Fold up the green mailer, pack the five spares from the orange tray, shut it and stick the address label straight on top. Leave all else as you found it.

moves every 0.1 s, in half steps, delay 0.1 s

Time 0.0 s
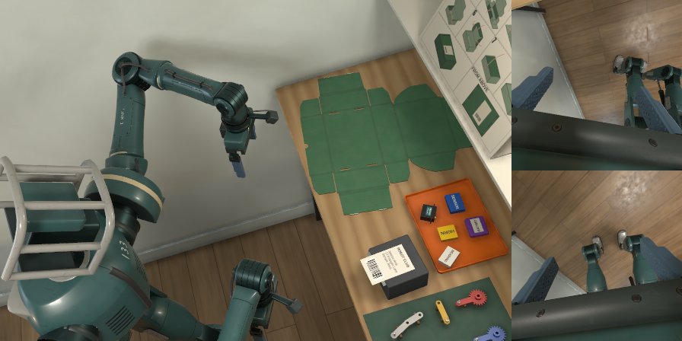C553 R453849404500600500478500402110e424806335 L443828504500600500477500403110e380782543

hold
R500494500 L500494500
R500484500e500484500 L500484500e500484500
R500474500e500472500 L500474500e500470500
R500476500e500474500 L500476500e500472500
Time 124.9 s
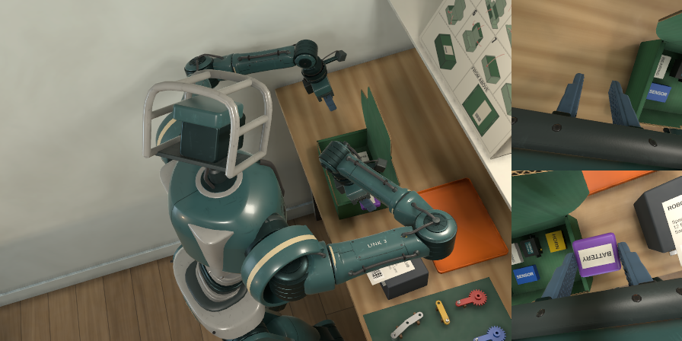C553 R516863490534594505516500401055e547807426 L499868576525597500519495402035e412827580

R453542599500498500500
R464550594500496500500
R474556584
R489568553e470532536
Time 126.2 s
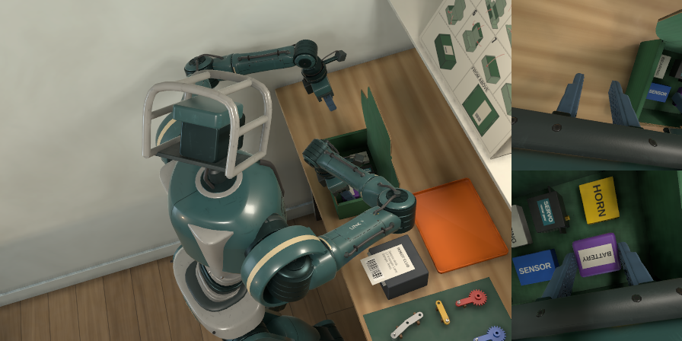C553 R505893515534594506518500402055e531824453 L499868576525597500519495402035e412827580

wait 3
R500500500500500500510
R500500500500500500509
hold
hold
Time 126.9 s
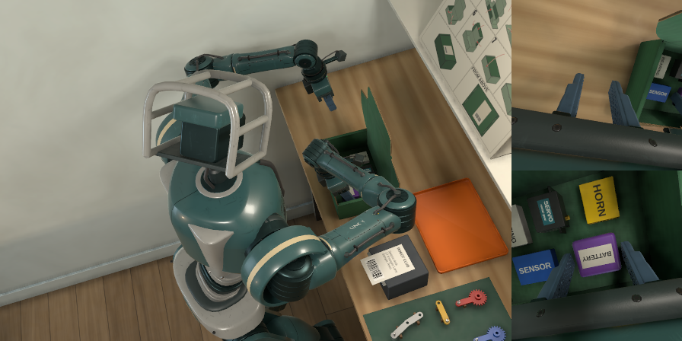C553 R505893515534594506518500402065e531824453 L499868576525597500519495402035e412827580

R500498500
R497468502
R493430504
R490410503
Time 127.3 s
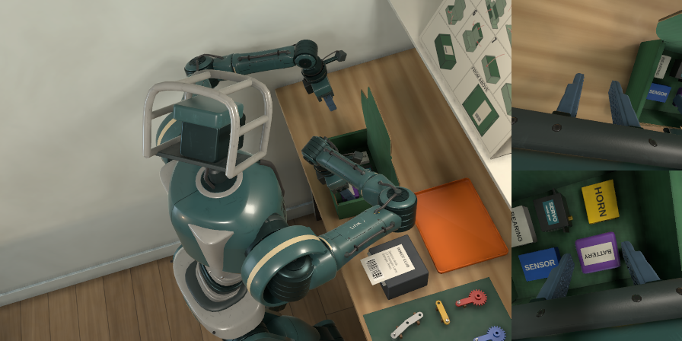C553 R505888515534594506518500402064e531823453 L500868576525597500519495402035e412827580

R493406500500500500476e509450504
R511412487e519446489
R530424471e529454470
R527452475e523476471
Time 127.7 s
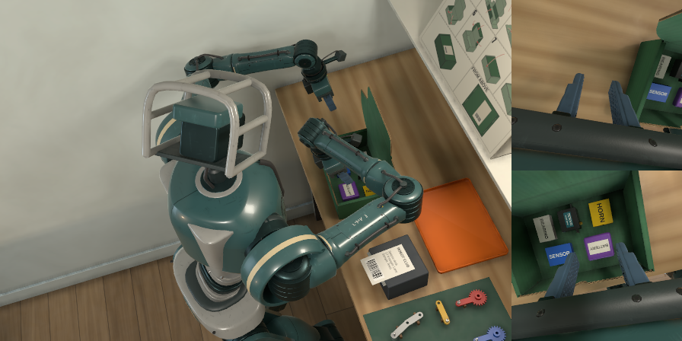C553 R506869514534594506518500402046e534812452 L499868576525597500519495402035e412826580

R512480489
hold
hold
hold
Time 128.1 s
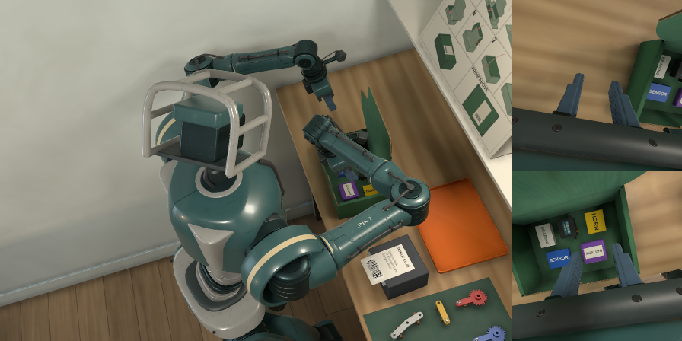C553 R508864511534594506518500402040e537809449 L499868576525597500519495402035e412826580

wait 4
B499500498
B494501488
B487504473
B480506458
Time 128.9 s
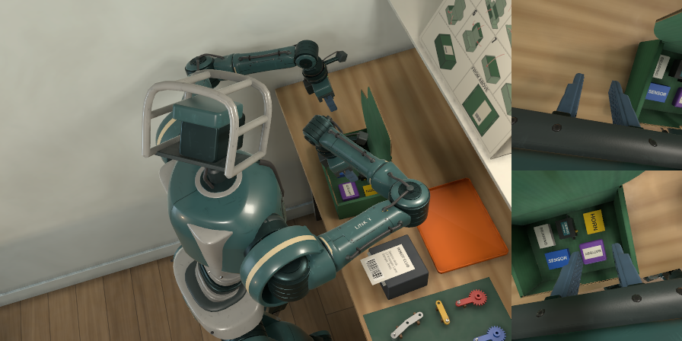C553 R508864510534594506517500401040e536809447 L500868574525597499517495402035e413826580

R499500498 B474508446
B469509437
B466510431
B466510430
